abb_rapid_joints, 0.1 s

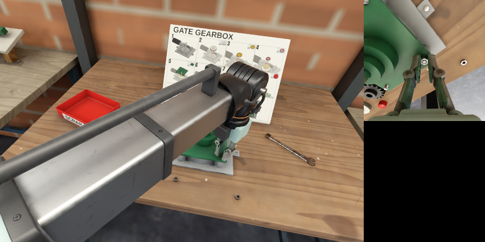R joints 4 88 123 123 0 -88 3, 755 -48 65, 0 0 -100, -12 -99 0, 12. Torso joints 682. Base. Camera 384 -172 512, 59 44 -68, 64 -76 6
MoveAbsJ [3.9,88.4,123.0,123.0,-0.2,-88.2,3.3], vmax, fine, tool0;
g_MoveTo 12.3;
Set_torso [682.1];
Set_base [0.0,0.0,0.0];

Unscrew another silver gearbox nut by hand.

MoveAbsJ [3.9,88.5,122.3,122.3,0.0,-88.2,-36.3], vmax, fine, tool0;
g_MoveTo 0.0;
Set_base [0.0,0.1,0.0];
